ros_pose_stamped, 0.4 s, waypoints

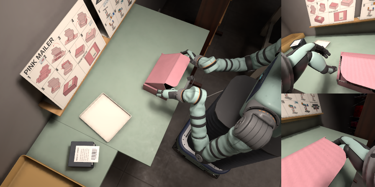R 469 -52 100, 61 39 -69, 54 -84 1, 0, tips 14 35 103, 19 48 105, 4 46 103. L 416 184 155, 42 -36 -83, -69 -73 -3, 41, tips 12 -13 104, 18 -66 105, 3 -66 105. Base. Camera 248 636 1178, 23 -33 -92, -81 -59 1
right_pose: {position: {x: 0.4688, y: -0.0522, z: 0.1002}, orientation: {x: -0.882, y: -0.258, z: -0.378, w: 0.108}}
right_gripper: {position: 0.0000}
right_thumb: {thumb_x: 0.0139, thumb_y: 0.0354, thumb_z: 0.1027}
right_index: {index_x: 0.0191, index_y: 0.0480, index_z: 0.1045}
right_middle: {middle_x: 0.0040, middle_y: 0.0455, middle_z: 0.1035}
left_pose: {position: {x: 0.4158, y: 0.1842, z: 0.1545}, orientation: {x: 0.887, y: -0.358, z: 0.277, w: 0.093}}
left_gripper: {position: 0.0407}
left_thumb: {thumb_x: 0.0125, thumb_y: -0.0128, thumb_z: 0.1043}
left_index: {index_x: 0.0178, index_y: -0.0660, index_z: 0.1051}
left_middle: {middle_x: 0.0033, middle_y: -0.0663, middle_z: 0.1052}
base: {forward: 0.0000, left: 0.0000, turn_left: 0.000}

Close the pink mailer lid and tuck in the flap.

right_pose: {position: {x: 0.4690, y: -0.0512, z: 0.0984}, orientation: {x: -0.883, y: -0.261, z: -0.375, w: 0.109}}
right_thumb: {thumb_x: 0.0129, thumb_y: 0.0564, thumb_z: 0.0917}
right_index: {index_x: 0.0162, index_y: 0.0270, index_z: 0.0945}
right_middle: {middle_x: 0.0040, middle_y: 0.0450, middle_z: 0.1037}
left_pose: {position: {x: 0.4179, y: 0.1629, z: 0.1900}, orientation: {x: 0.850, y: -0.479, z: 0.195, w: 0.104}}
left_gripper: {position: 0.0441}
left_thumb: {thumb_x: 0.0125, thumb_y: -0.0110, thumb_z: 0.1043}
left_index: {index_x: 0.0178, index_y: -0.0677, index_z: 0.1051}
left_middle: {middle_x: 0.0033, middle_y: -0.0674, middle_z: 0.1051}
base: {forward: -0.0002, left: 0.0000, turn_left: 0.000}
